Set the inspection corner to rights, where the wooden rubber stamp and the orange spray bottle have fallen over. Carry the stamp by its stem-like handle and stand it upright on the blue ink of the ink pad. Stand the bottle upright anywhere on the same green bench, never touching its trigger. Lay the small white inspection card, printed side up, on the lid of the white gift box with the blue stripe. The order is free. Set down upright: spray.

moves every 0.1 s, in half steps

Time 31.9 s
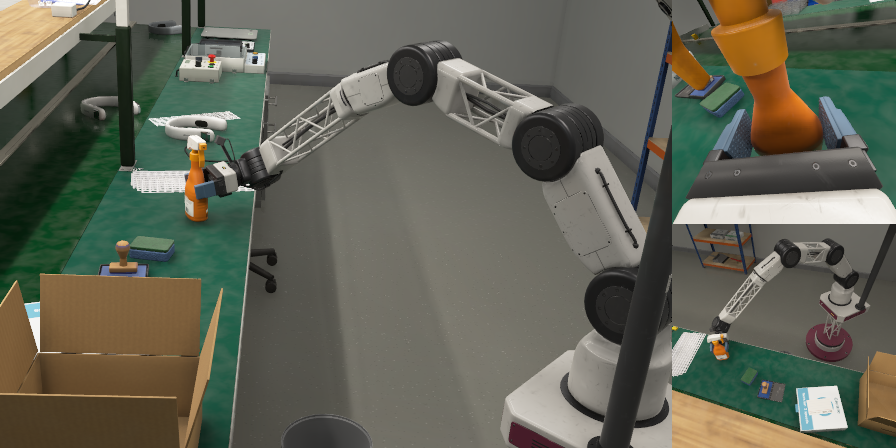C523 R416694768412518455455500589079e555595706

R500506500
R500510500
R500510500
R500510500
R501512498
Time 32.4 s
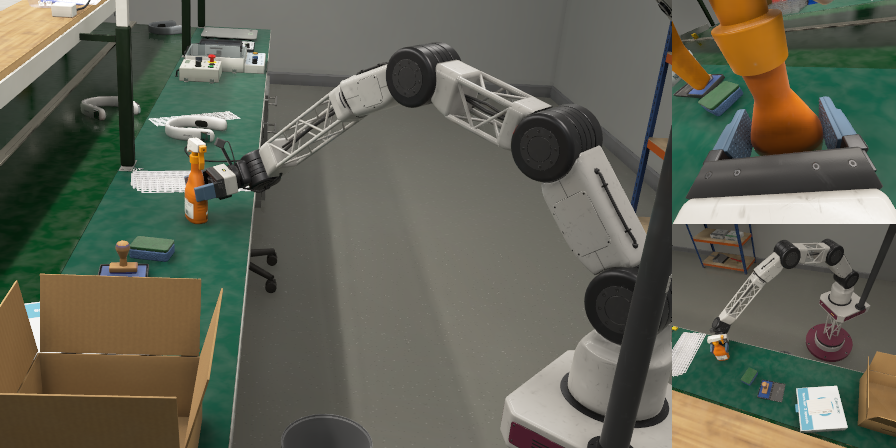C523 R416696768412517455454500589079e555596706

R501498498
hold
hold
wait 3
R500500500499500502515
hold
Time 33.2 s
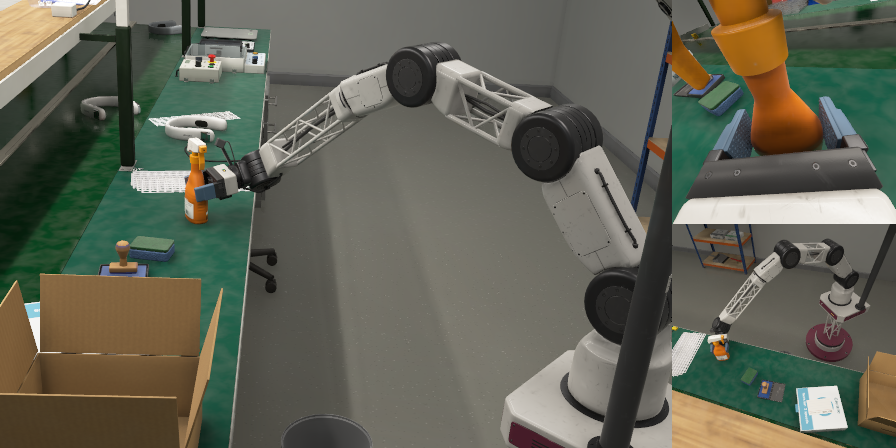C523 R416696767412517455454500589079e555596706

R500500500500500500500
hold
hold
hold
R511500506
